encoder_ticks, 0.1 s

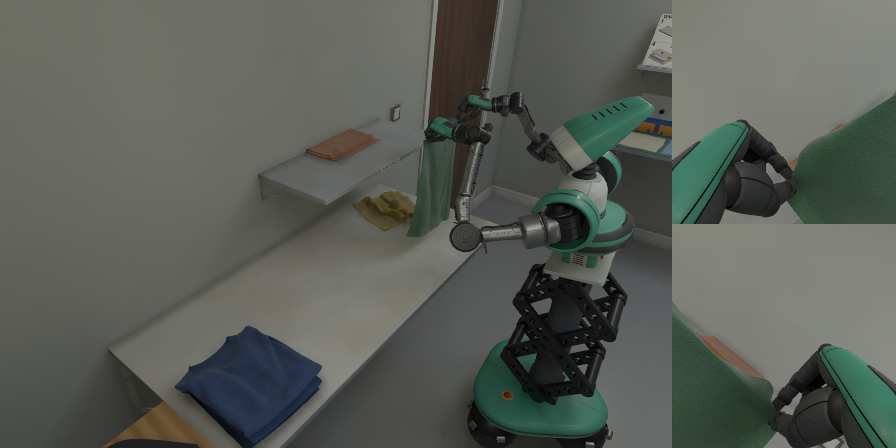R joints 85 43 -36 117 43 -80 40, 547 -132 519, 65 15 -75, 73 17 67, 0, tips 15 32 124, 17 47 124, 6 45 63, -10 43 56, -22 42 51. L joints 77 32 -25 117 37 -86 31, 545 126 519, 65 -17 -74, -72 19 -67, 0, tips 15 -41 124, 17 -56 126, 6 -45 63, -10 -43 56, -22 -42 51. Torso joints 261. Base. Camera -119 1631 1170, 50 -69 -53, -82 -58 -2
3012,2539,1638,3379,2538,1140,2508,0,15,32,124,17,47,124,6,45,63,-10,43,56,-22,42,51,2919,2414,1767,3381,2465,1067,2403,0,15,-41,124,17,-56,126,6,-45,63,-10,-43,56,-22,-42,51,261,0,0,2048

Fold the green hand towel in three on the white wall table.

3012,2539,1639,3379,2538,1140,2508,0,18,58,114,23,22,111,6,45,63,-11,43,56,-22,42,51,2919,2415,1767,3381,2465,1067,2403,0,18,-64,113,21,-30,113,6,-45,63,-10,-43,55,-21,-41,51,262,0,0,2048
